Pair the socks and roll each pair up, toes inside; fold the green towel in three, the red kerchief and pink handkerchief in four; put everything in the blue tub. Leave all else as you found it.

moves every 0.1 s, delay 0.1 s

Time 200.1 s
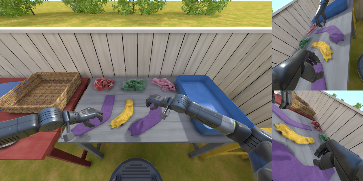C546 R525627336482597517431476568010t515534625i521559625m504560625r487560622l472562610e617590271 L443625307507600506430509429032t515477625i521430625m504430625r487429622l472427609e365555241 E500543

hold
hold
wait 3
R501500501
hold
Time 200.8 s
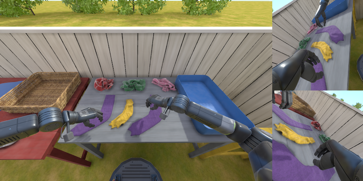C546 R525627336482597517431476568010t515534625i521559625m504560625r487560622l472562610e617591271 L443625307507600506430509429032t515477625i521430625m504430625r487429622l472427609e366555241 E500543

R500500500
hold
hold
L506499502500502500500t500497500i500502500r500502500l500502500
L513500504501504500500t500492498i500504499m500502499
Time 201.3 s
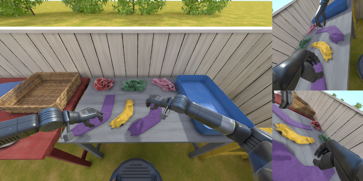C546 R525627336482597517431476568010t515534625i521559625m504560625r487560622l472562610e617591271 L444625307507600506430509430032t515477625i521430625m504430625r487429622l472427609e366555241 E500543

L520501507501508499500t500497500i500501500m500501500
L524503508501510498500t500501500m500501500
L526504509502512497500e508502529
L526507508502513497500e509503529
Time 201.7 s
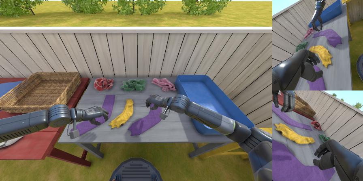C546 R525627336482597517431476568010t515534625i521559625m504560625r487560622l472562610e617591271 L452626310510599507422512439027t515473624i521432625m504431625r487431622l472429609e367557249 E500543

L524509508502514497500
L522512506502515497500
L518514504502515497500
L515516502502514497500
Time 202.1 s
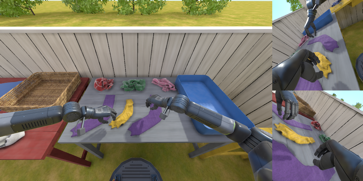C546 R524627336482597517431476568010t515534625i521559625m504560625r487560622l472562610e617591270 L462631313515599507411517457029t515475624i521431625m504431625r487431622l472429609e372558261 E500543

L511521500502510497500
L508524500502506498500
L504521499501504499500
L502515499501503499500
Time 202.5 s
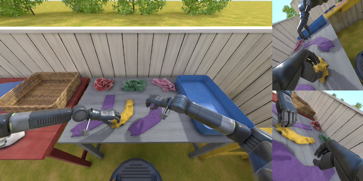C546 R524627336482597517431476568010t515534625i521559625m504560625r487560622l472562610e617591270 L466640314519598507407521469029t515475624i521431625m504431625r487431622l472429609e375563267 E500543

L500508499
L500502499
hold
Lt500501500
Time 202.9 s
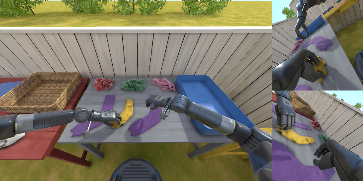C546 R524627336482597517431476568010t515534625i521559625m504560625r487560622l472562610e617591270 L467643314520598507407521471029t515475624i521431625m504431625r487431622l472429609e376566268 E500543

hold
L500499500500497500500e500495502
L499500500500495500500e500492503
L499500500500492500500e500494502
L500500500499490500500
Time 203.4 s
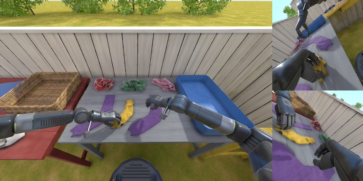C546 R524627336482597517431476568010t515534625i521559625m504560625r487560622l472562610e617591270 L466643314520598508408521468029t515475624i521431625m504431625r487431622l472429609e376564268 E500543

L500499500499489500500
L499500501500489500500
L499500501500489500500
L499500501500488500500
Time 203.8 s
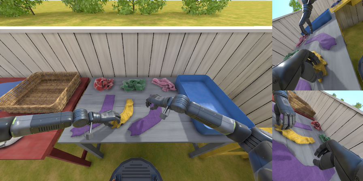C546 R524627336482597517431476568010t515534625i521559625m504560625r487560622l472562610e617591270 L466643314519598509413521456029t515475624i521431625m504431625r487431622l472429609e375567265 E500543

L499500501500488500500t500501501
L498500501501489500500
L499499501501489500500
L499500502500489500500
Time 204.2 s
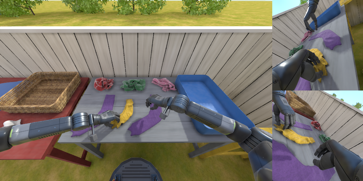C546 R524627336482597517431476568010t515534625i521559625m504560625r487560622l472562610e617591271 L466643315517598513422521441028t515474624i521431625m504431625r487431622l472429609e374574259 E500543

L499500502500489500500t500502500
L499500501500489500500
L499500501500491500500t500502500
L500500501501493500500
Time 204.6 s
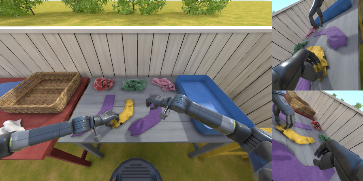C546 R524627336482597517431476568010t515534625i521559625m504560625r487560622l472562610e617591271 L465643316515598515433521429029t515475624i521431625m504431625r487431622l472429609e375579256 E500543

L500499501501496500500
hold
L500500500
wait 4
Lt499501500
L500500499501502499500
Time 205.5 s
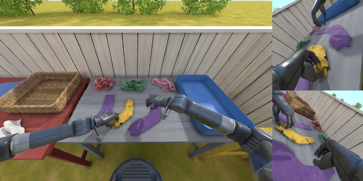C546 R524627336482597517431476568010t515534625i521559625m504560625r487560622l472562610e617591271 L465643316514598517438522425029t515475624i521431625m504431625r487431622l472429609e375581255 E500543

L500499498502505498500
L500499498503508497500
L500499498503510496500
L501500498503511495500t500501500
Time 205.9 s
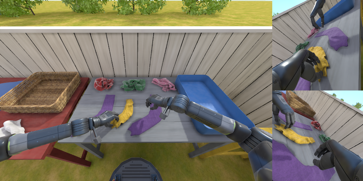C546 R524627336482597517431476568010t515534625i521559625m504560625r487560622l472562610e617591271 L465643315518597519432526431029t515475624i521431625m504431625r487431622l472429609e374579254 E500543

L501500498504512496500
L501500498503512497500
L501500498501512498500
L502500499499512500500
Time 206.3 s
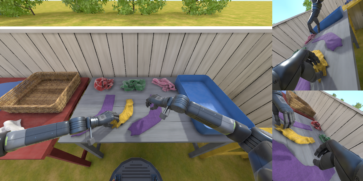C546 R524627336482597517431476568010t515534625i521559625m504560625r487560622l472562610e617591271 L466643315526595519423532445029t514475624i521431625m504431625r487431622l472429609e373574256 E500543

L503501499499512503500t501501501
L503501498498512504500
L502501498498511504500
L501502500497509505500t502502500
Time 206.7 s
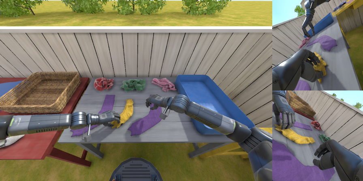C546 R524627336482597517431476568010t515534625i521559625m504560625r487560622l472562610e617591271 L466643314526596513414529458029t514475625i521431625m504431625r487431622l472429609e375562267 E500543

L501502500496506507500
L501503500495503510500
L502503500495500511500
L502502499497495508500
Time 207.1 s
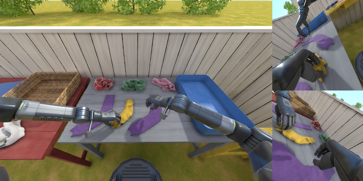C546 R524627336482597517431476568010t515534625i521559625m504560625r487560622l472562610e617591270 L466643314516599506408517464028t516474624i521431625m504431625r487431622l472429609e382549280 E500543

L501501499498491504500t499504501
L499501499499488501500
L499501500500487500500
L498501501500487500500
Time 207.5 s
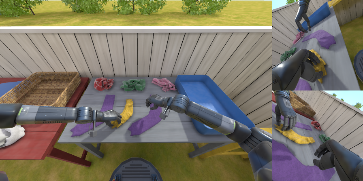C546 R524627336482597517431476568010t515534625i521559625m504560625r487560622l472562610e617591270 L467644314509599505413510452029t515475624i521431625m504431625r487431622l472429609e380556276 E500543

L498501501500487500500
L498501502500487500500
L498501502501487500500
L497501502501489500500
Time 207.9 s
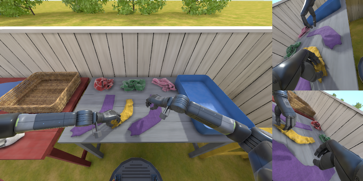C546 R524627336482597517431476568010t515534625i521559625m504560625r487560622l472562610e617591271 L466644315508600506423510437029t515475624i521431625m504431625r487431622l472429609e377565271 E500543

L497500501500492500500
L498500501500495500500
hold
hold
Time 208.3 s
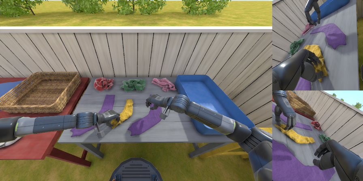C546 R524627336482597517431476568010t515534625i521559625m504560625r487560622l472562610e617591271 L465644316507600507430510430030t516476625i521431625m504431625r487431622l472429609e377568269 E500543

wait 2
Lt499498500i500502500m500502500r500503500l500502500
L500501500500498499500t499495500i500505500m500504500r500505500l500505500
L501502501501496499500t499494500i500505500m500504500r500506500l500505500
Lt500494500i500505500m500504500r500506500l500506500
L501501501t500495500i500505500m500504500r500506500l500506500
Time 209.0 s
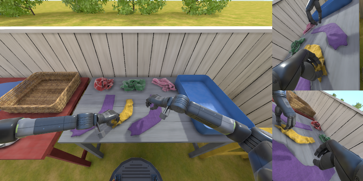C546 R524627336482597517431476568010t515534625i521559625m504560625r487560622l472562610e617591271 L466644316507599508432511427021t514471625i521436625m504435625r487436622l472433609e377569268 E500543

L501501502500499500500t501495500i500505500m500504500r500506500l500506500
L502501502t501495500i500506500m500504500r500506500l500506500
L502500502t500495500i500506500m500505500r500506500l500506500
L502500502t500495500i500506500m500505500r500506500l500506500
